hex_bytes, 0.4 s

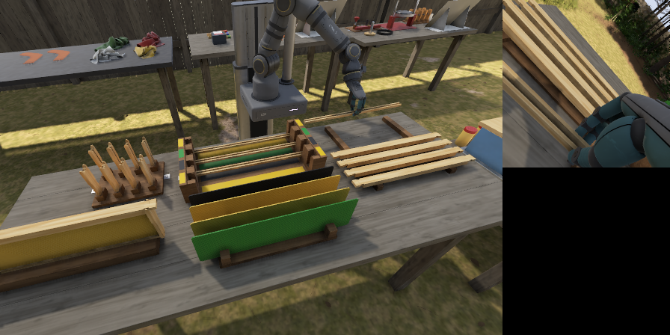R 411 494 850, 0 100 0, 24 0 -97, 15, tips 11 29 106, 18 56 107, 3 57 108. Base. Camera 613, -2 69 72, 100 3 0

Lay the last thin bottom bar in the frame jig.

3859A178A800800800FE2800800800800800800800800800800800800
